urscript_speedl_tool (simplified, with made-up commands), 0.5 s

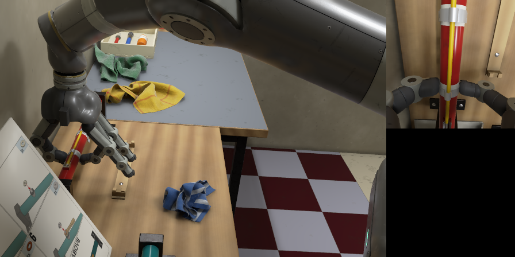R -204 510 743, 0 100 0, 100 0 2, 23, tips 0 -26 158, 30 112 167, 0 20 158, -30 115 165. Base. Camera 586, 4 48 87, 100 -9 0

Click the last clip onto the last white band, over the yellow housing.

speedl(in_tool([0.004, 0.000, 0.000, 0.00, 0.00, 0.00]), a=5)
rq_move(242)
set_thumb([0.000, 0.002, 0.000])
set_index([0.000, -0.006, 0.004])
set_middle([0.000, -0.002, 0.000])
set_ring([0.000, -0.019, 0.012])
set_base([0.000, 0.000, 0.000])
